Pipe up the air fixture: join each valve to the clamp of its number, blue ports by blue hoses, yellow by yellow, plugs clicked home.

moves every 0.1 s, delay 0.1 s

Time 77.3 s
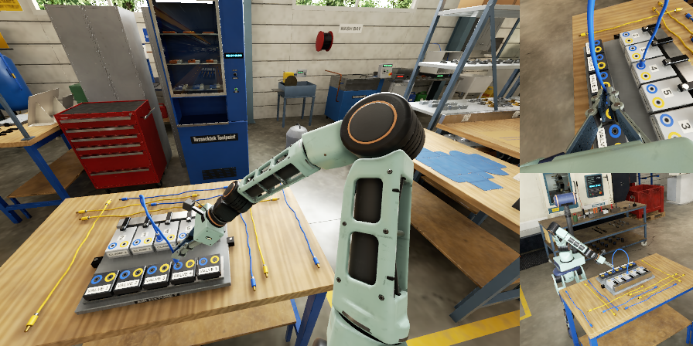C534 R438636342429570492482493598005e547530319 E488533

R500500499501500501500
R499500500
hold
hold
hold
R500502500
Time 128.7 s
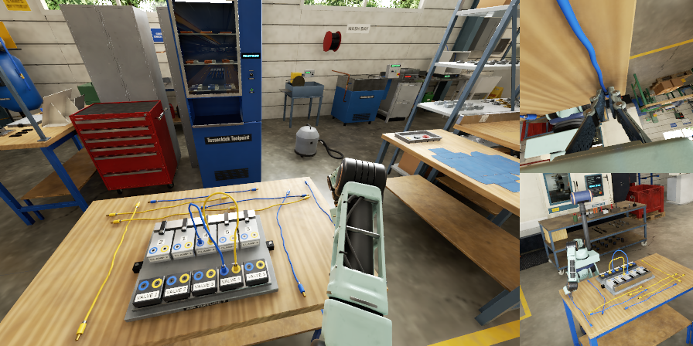C534 R588662355513564425598501518011e556566340 E488533

R501502497
hold
hold
hold
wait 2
R501493499
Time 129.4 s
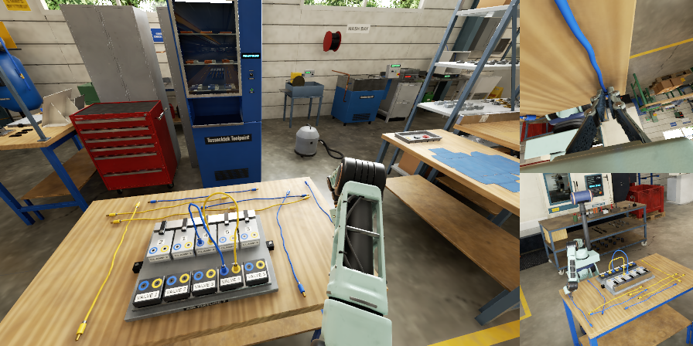C534 R588662355514564425598500518008e556566340 E488533

R501482498501499501500
R501464496502499501500
R501452493503498501500
R501445491505498501500
R501443489506497501500
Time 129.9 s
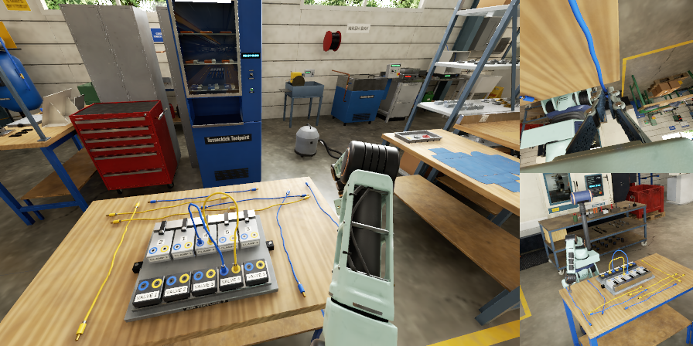C534 R588642352515569429598500521008e554547331 E488533

R501444488506497502500
R500444487507497502500
R499444486507496503500
R497444485507495503500
R495445485508495503500
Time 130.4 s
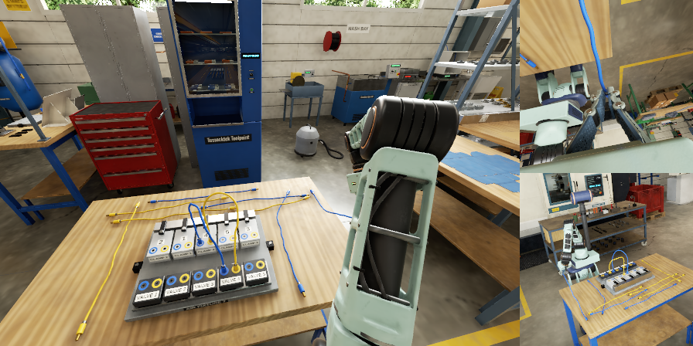C534 R588612345518579441596500529008e548523310 E488533

R493445485509495503500
R489446484509495504500
R484450485508494504500
R474459487507493504500
R464473492506493503500
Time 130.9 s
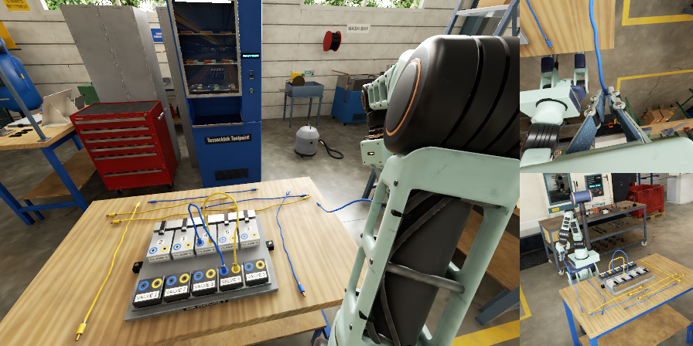C534 R580584337518589458592500540008e538509285 E488533

R456492502505491503500
R454510511505488503500
R463526523507483505500
R473536531510478508500
R481542536511476511500
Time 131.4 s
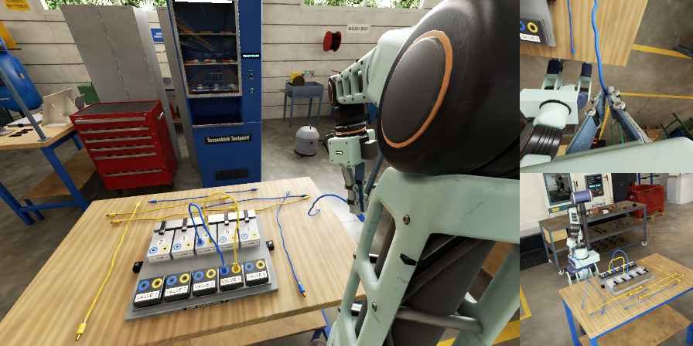C534 R560589343521594473580500560008e532507277 E488533

R485545536512477513500
R483549531514481517500
R479548523516486520500
R469542509516489522500
R458535497515488523500
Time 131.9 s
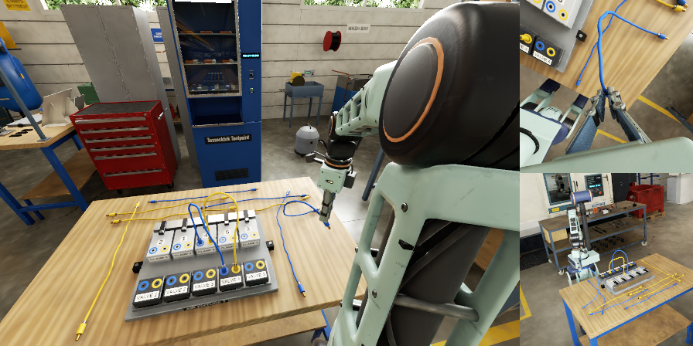C534 R549614358497600501554501584008e534508280 E488533

R450525487512485522500
R449516482509481520500
R447513481506478518500
R447511481504476517500
R446511480502475517500e514506519
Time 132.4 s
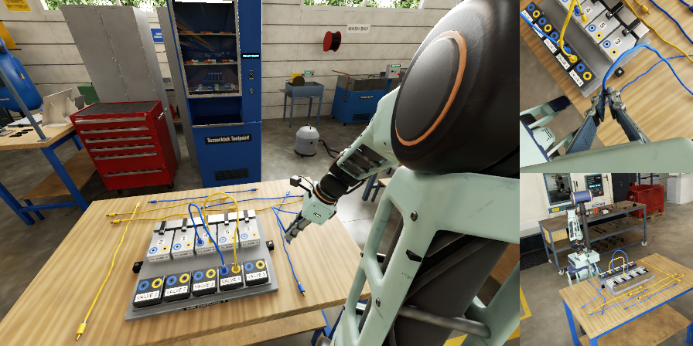C534 R518626349455589508518500598008e535507278 E488533

R447512481501475517500
R453515484500479514500
R460517488499483510500
R476515493500490506500
R489512497
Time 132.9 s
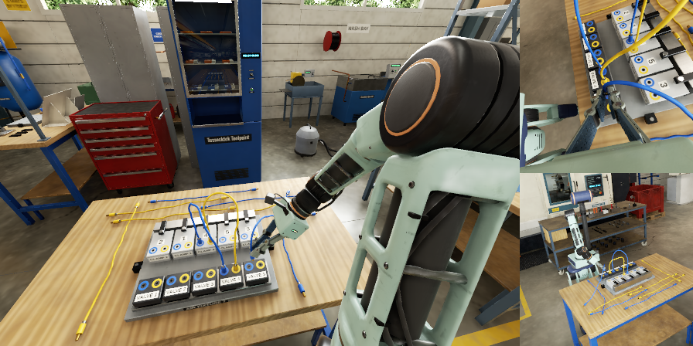C534 R495634341438577489482500598008e542513293 E488533

R497508499
R500503500500500500500
hold
R501500500
hold
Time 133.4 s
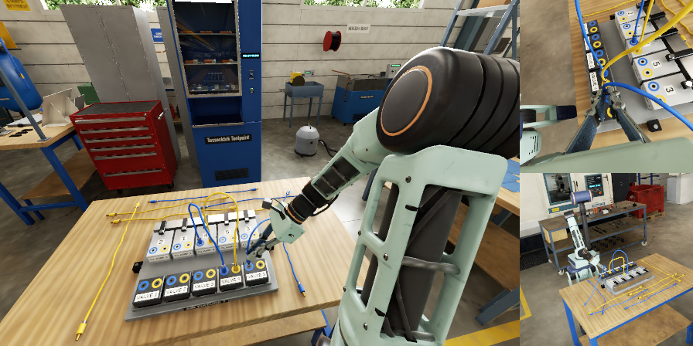C534 R494636341437577489482500598008e543514295 E488533

hold
R500500500
hold
R499505500
R498511500
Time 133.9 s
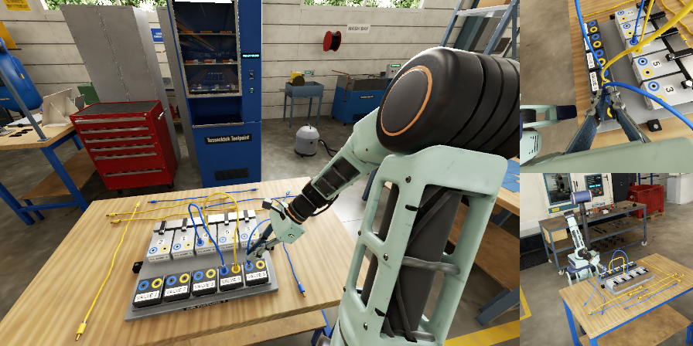C534 R494637341437577489482500598008e544514295 E488533

R499511500
R500506499
R500504500
R500504500
R500505500
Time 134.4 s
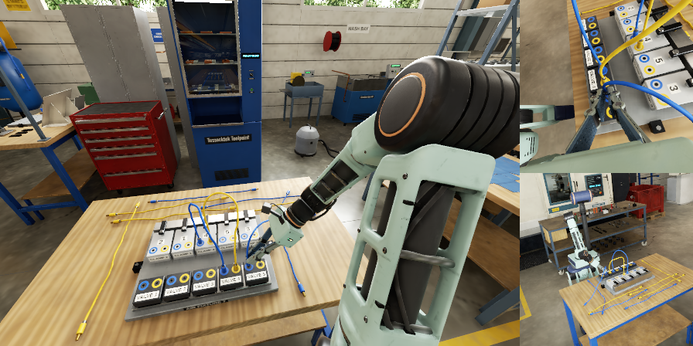C534 R494640341437577489482500598008e545516298 E488533

R499506500
hold
R499503500
hold
hold
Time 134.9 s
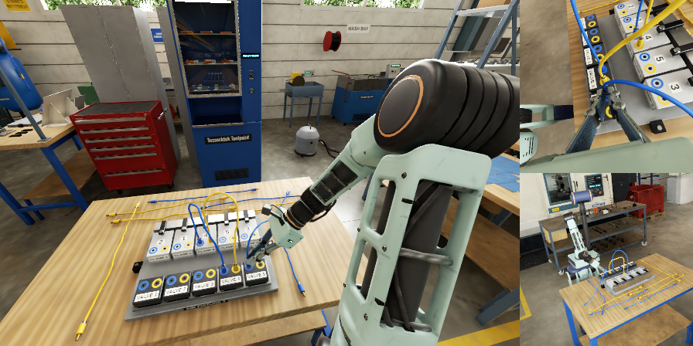C534 R494641341437577489482500598008e546516299 E488533

R499504500
R500507500
R500509500
R499510500500500499500
R499512500
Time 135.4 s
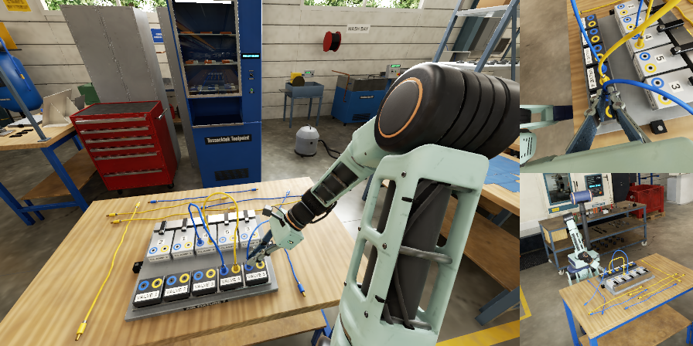C534 R494643341436576489482500598008e547517301 E488533

R499511500
R499510500
hold
hold
R499506500
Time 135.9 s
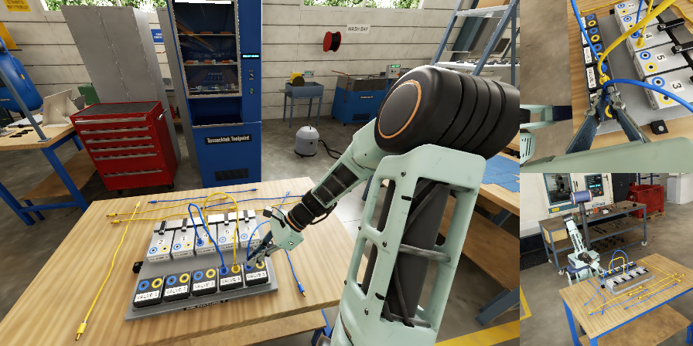C534 R494643342436576488482500598008e547518302 E488533

R499503500
R498500500
R498499500
R499498500
hold
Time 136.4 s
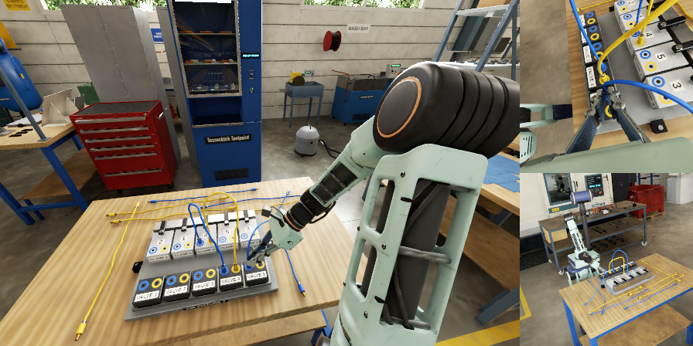C534 R495643341438577489482500598008e546517300 E488533

hold
R499499500500500501512
R499500500
hold
hold
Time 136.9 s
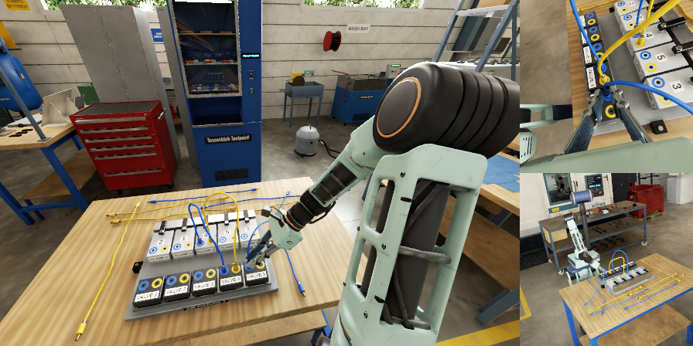C534 R494643341437577489482500598021e546517300 E488533

hold
hold
hold
R506494501
R512486502500499500500
R512477502500497500500
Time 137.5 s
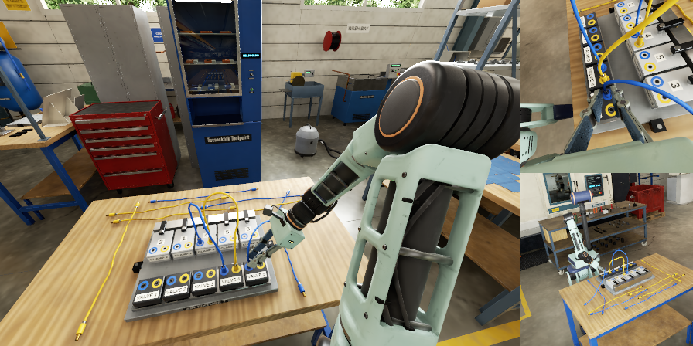C534 R497640341437577488481500598021e546516298 E488533

R504470501500493500523
R489463500500486498500
R478459502502482494500
R488463511505484488500
R509472521508489482500
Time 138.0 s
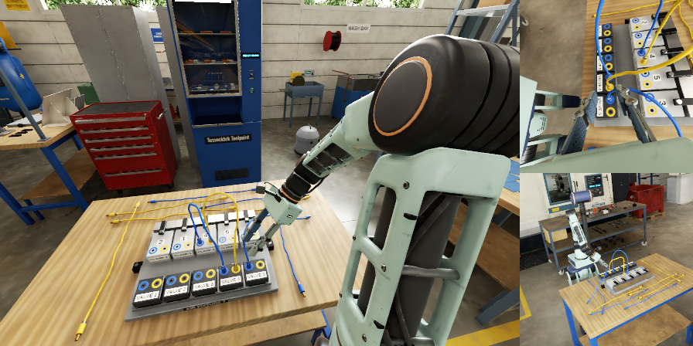C534 R494621344450583478459500591044e537511290 E488533

R530482531511495477500
R543490537513499475500
R549497540513500475500
R549504541512500476500
R548510541512499477500
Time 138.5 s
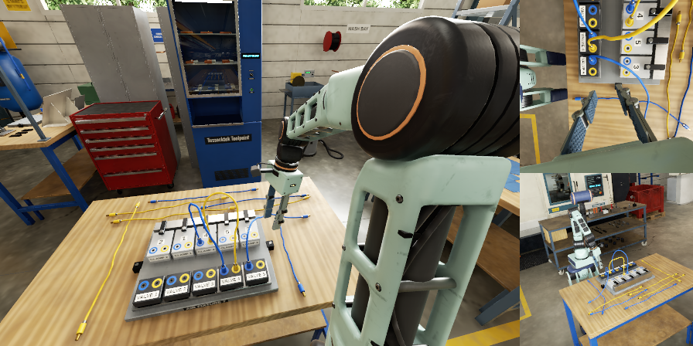C534 R513616361488599494455500589044e532509286 E488533

R548513541513498477500
R545518541512496478500
R542523542512494479500
R539528541512491482500
R537531540512489483500
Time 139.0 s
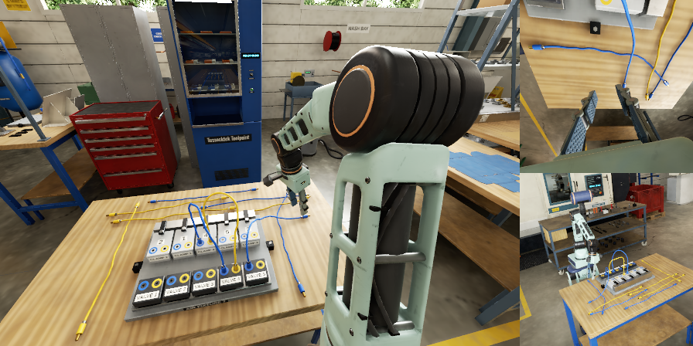C534 R540627385530594518447500585044e531514299 E488533

R534535539512488485500
R530539537511486486500
R524540531509487489500
R518539524508489492500
R510531514505492496500
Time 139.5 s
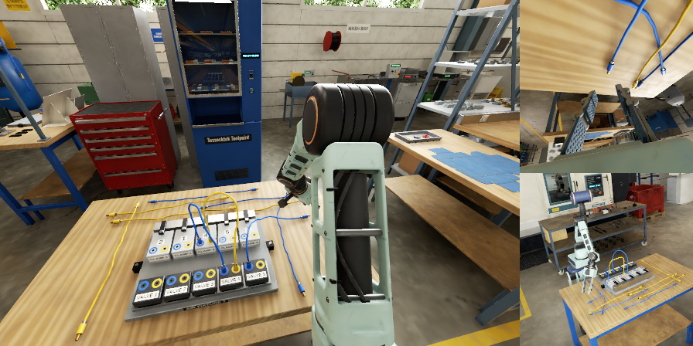C534 R554644403543581540431500572044e527522313 E488533

R504521505502496498500
R502511501
hold
hold
R500501499
hold
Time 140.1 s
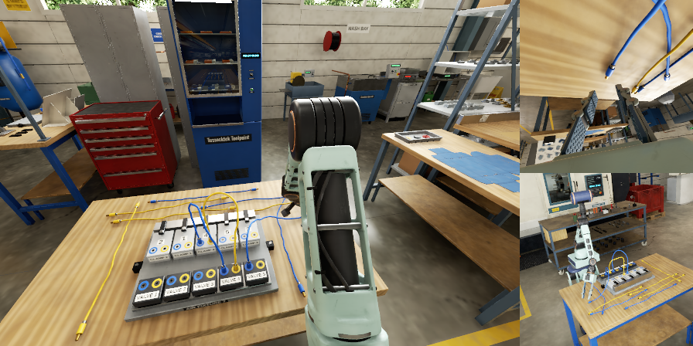C534 R556652405543578545427500569044e523528320 E488533

hold
hold
R500493500
R499485500501501500500
R494483500503509498500
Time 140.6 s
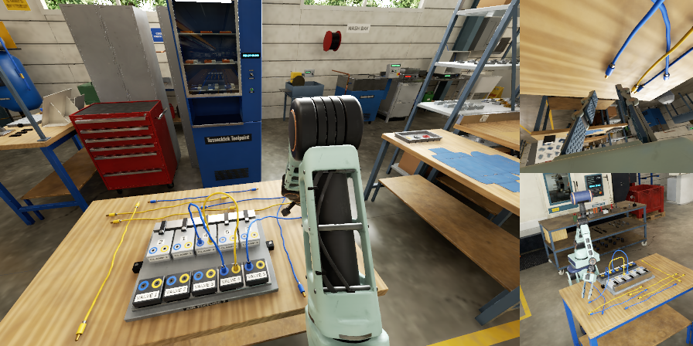C534 R556649405543578545428500569044e523526318 E488533

R486487500504517496500
R476498501504522494500
R473508500504524493500
R476515500504524492500
R484517499504521492500
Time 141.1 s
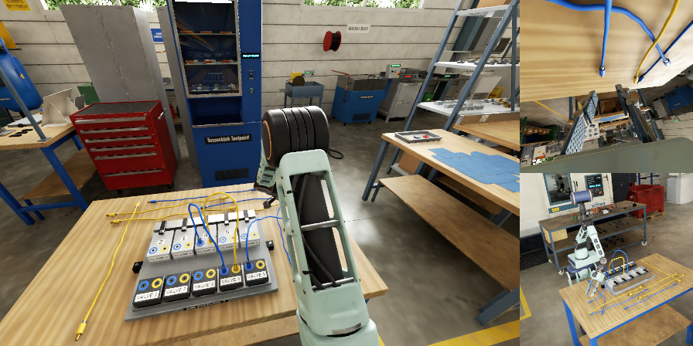C534 R545649405566569529460500592044e510537326 E488533

R492515499503514494500
R497511499501508497500
R499506500
R500503501
R500501500
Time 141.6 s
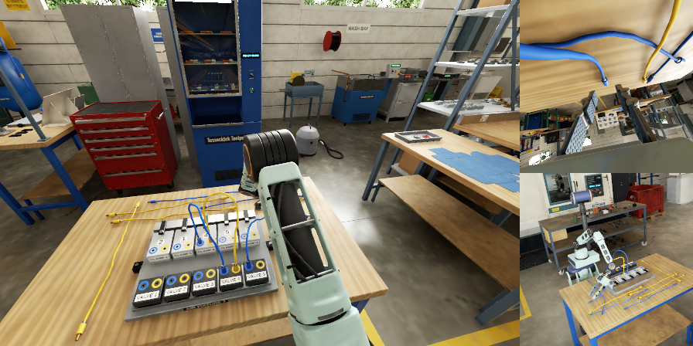C534 R543654405574565520474500597044e504546332 E488533

hold
hold
R501507500500500499493
R503514500500500499482
R503518501
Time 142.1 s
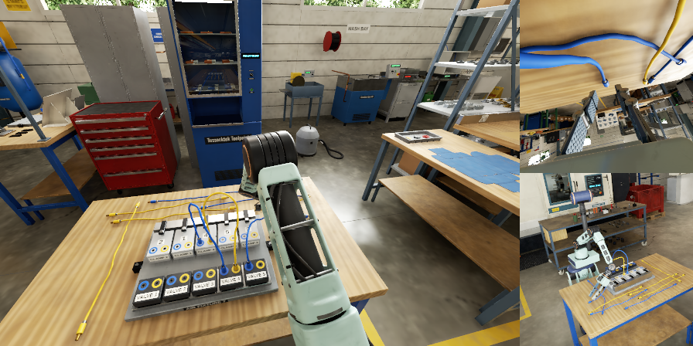C534 R543656405574564520474501597037e504547332 E488533

R503517501
R502514500
R501509500501500501486
R500504500
R500503502
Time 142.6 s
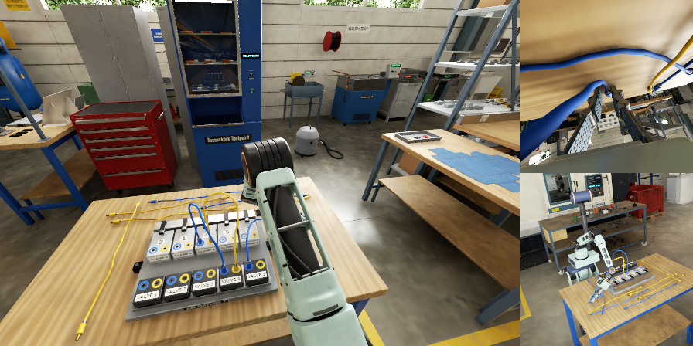C534 R545662405574564520474500597016e503552335 E488533

R502502503
R505502503500499500500
hold
hold
R502502500500500500488
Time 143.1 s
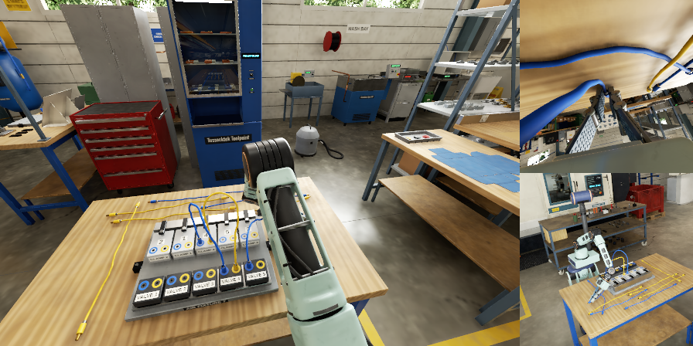C534 R546663406574564520474500596011e504552335 E488533

hold
hold
R502502501
hold
hold
hold
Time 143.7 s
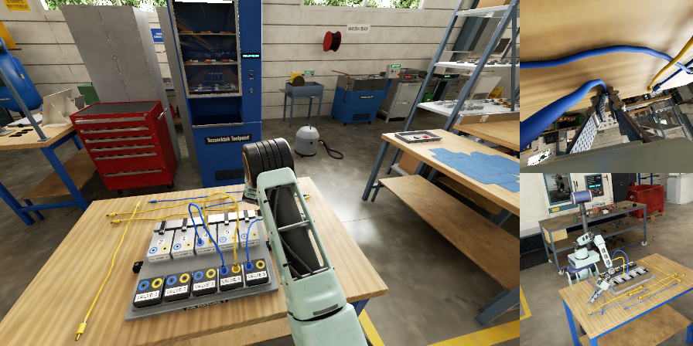C534 R546663406574564520474500596008e503552336 E488533

hold
R501494500500500501500
R499484499499499502500e509485493
R488472493497496508500e517467483
R476466486495493515500
R465467480492491521500
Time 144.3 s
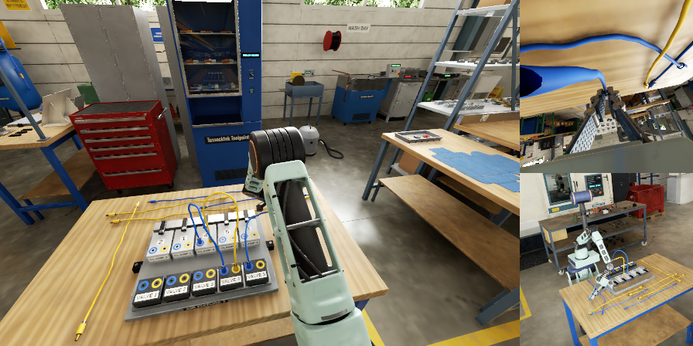C534 R542654404567571522469500595008e507544331 E488533

R459472477490489524500
R455475477488487525500
R454477477486487525500
R453478477485488524500
R450478477484488524500
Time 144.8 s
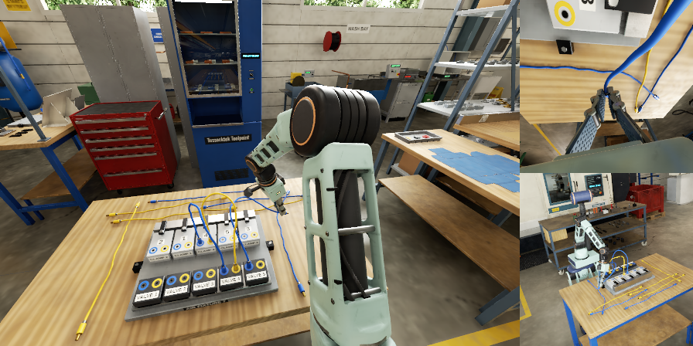C534 R517638391522597514447500585008e527522313 E488533

R447479476482488524500
R446482476481488524500
R447486477481488522500
R447490478480488521500
R447495479479487520500
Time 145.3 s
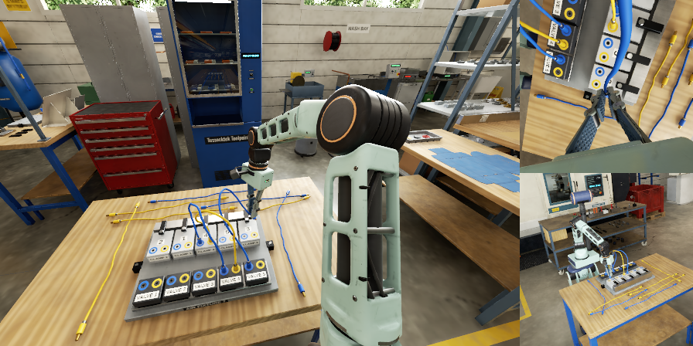C534 R488629378482596481429501570008e536528319 E488533

R449501480479487519500
R456509481482490515500
R466514483486493511500
R480514488492496506500
R492512495
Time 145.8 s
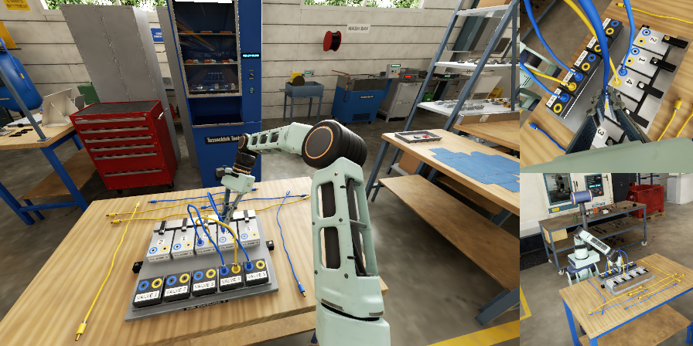C534 R468632369466581451418500557008e535543333 E488533

R498507498500500501500
hold
R501501500
hold
hold
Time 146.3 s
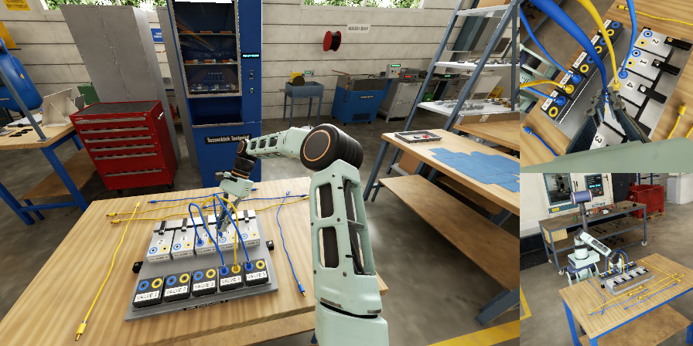C534 R467635369466580451418500557008e535546335 E488533

hold
hold
R500501500
R501505501
R502508501
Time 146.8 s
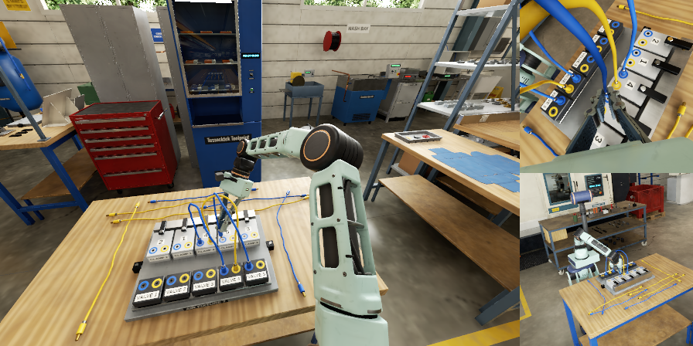C534 R467635369466580451418500557008e535546335 E488533

R502508500
R501505500
R500504500
R500504500
R500505500
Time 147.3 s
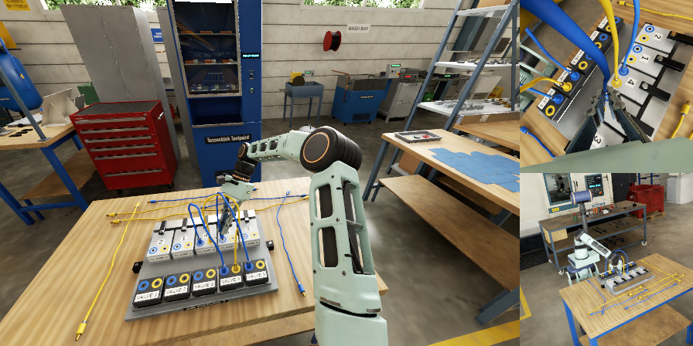C534 R468638369466580451418500557008e535548336 E488533

R500505500
R500503500
hold
hold
R500504500
R500507500
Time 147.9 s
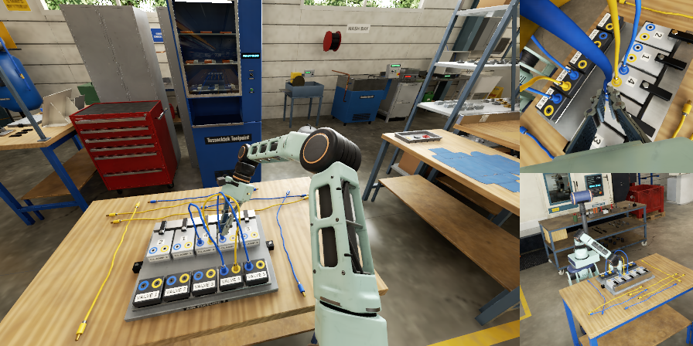C534 R468640369466580451418500557008e535549337 E488533

R500508500
R500509500
R500510500
R500510500
hold
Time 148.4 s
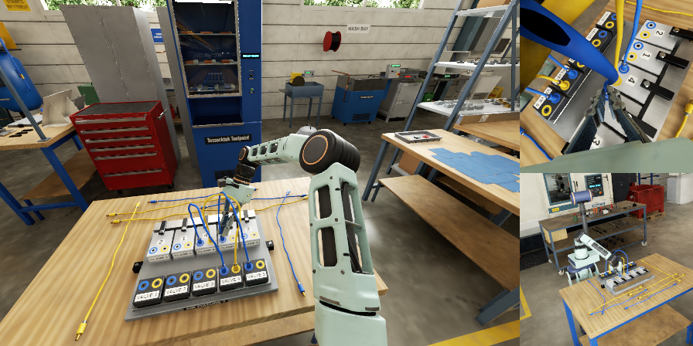C534 R468641369465579450418500557008e535550338 E488533

R499510500
hold
hold
R499506500
R499503500
R499500500
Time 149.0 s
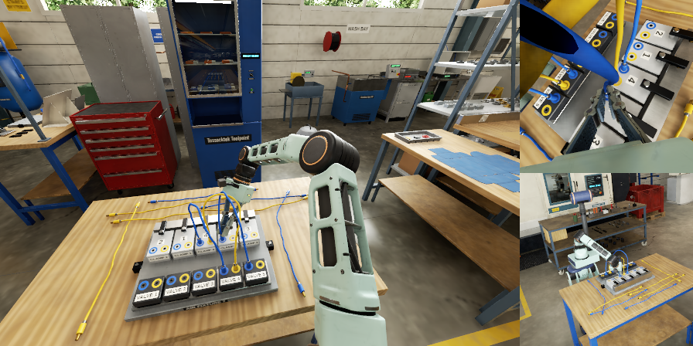C534 R468641369465579450418500557008e535550338 E488533

R499499500
R499498500
hold
hold
R500499500500500500512
R500500500
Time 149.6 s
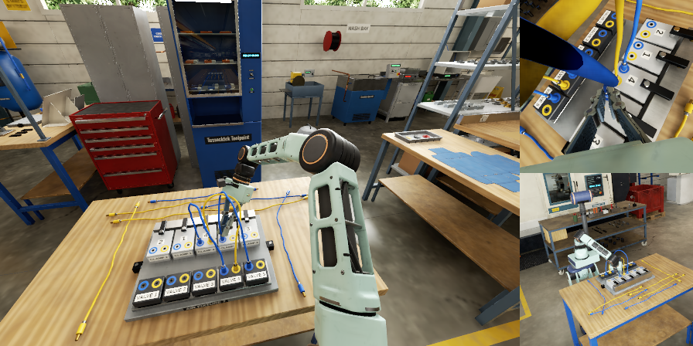C534 R468641369466580451418500557009e535549337 E488533

hold
hold
hold
hold
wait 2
R503494505
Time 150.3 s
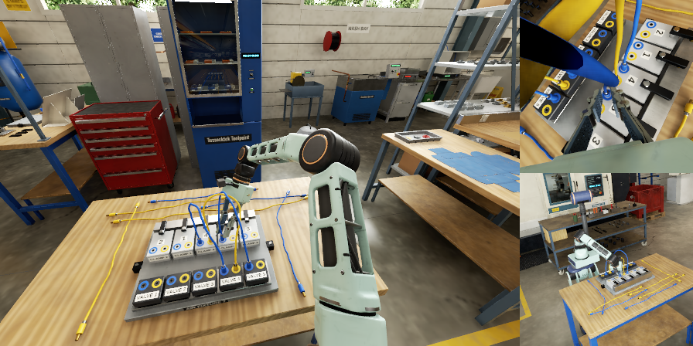C534 R468641369466580451418500557021e535549337 E488533

R507485511
R513474522501502500500
R517468529502506499500
R513474531504516496500
R506485527506525494500
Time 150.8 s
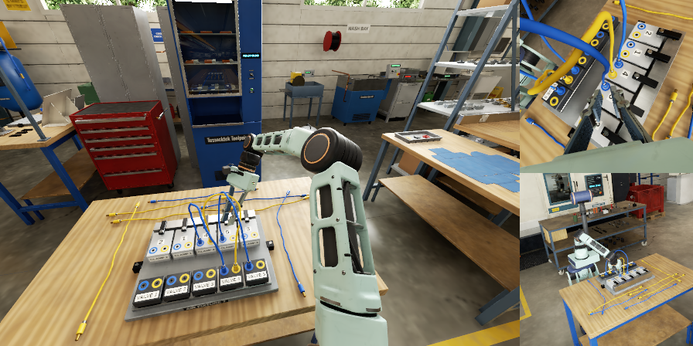C534 R474630380464582455422500563021e536546335 E488533

R501491522507528493500
R500495519506529493523
R498497517505529492500
R497498515504529492500
R497498512503529492500
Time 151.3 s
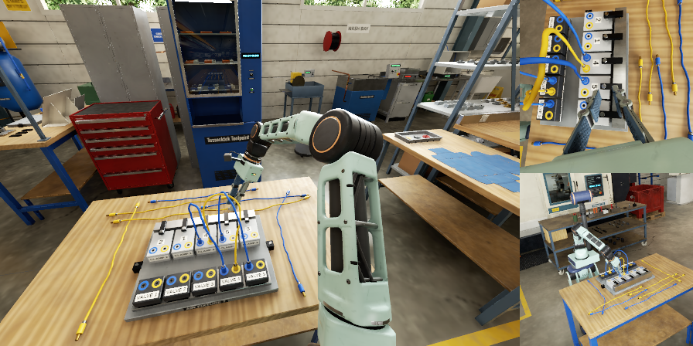C534 R474626391460590485465500594039e534533325 E488533

R498499511502529492500
R498499510500530492500
R497500509500530492500
R497500508499530493500
R497500507498530493500
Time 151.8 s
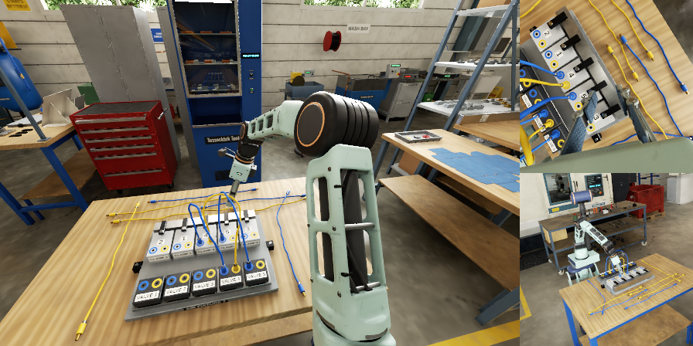C534 R473626396472596506521500598044e523526318 E488533

R498500506498529493500
R497500505497529494500
R497500505496530494500
R498502506496530495500
R497503505495530495500
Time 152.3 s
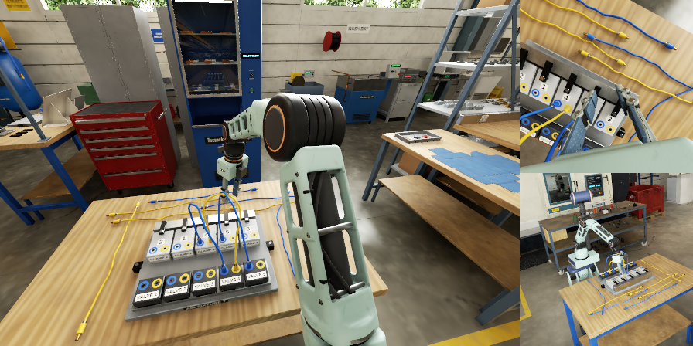C534 R472626400489599510570500572044e511527317 E488533

R497502505494530495500
R496503505493529496500
R496503505493529497500
R497504505492529498500
R495504504491529499500
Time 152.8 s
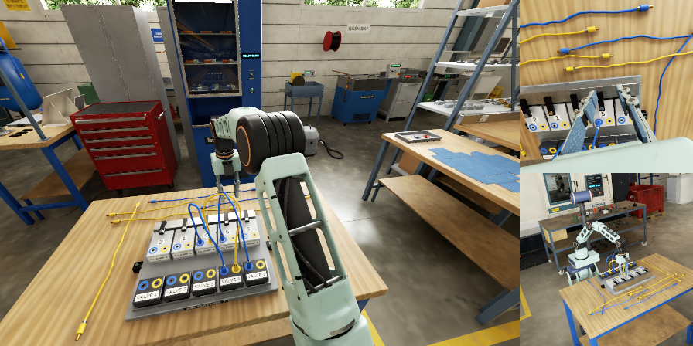C534 R470627402500600500597500523044e501538325 E488533

R495506504491529500500
R494506505490529501500
R493507505489528502500
R492508505489527503500
R491509505488527505500
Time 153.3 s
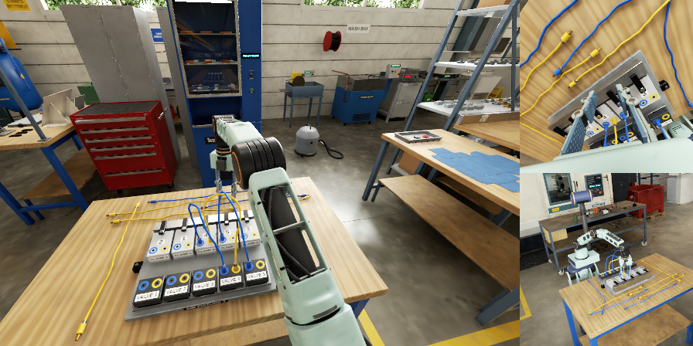C534 R467630405495598483597500474044e499552334 E488533

R489510506488527507500
R488512506488527509500
R486512505488526510500
R485513505489526512500
R483516505490526514500
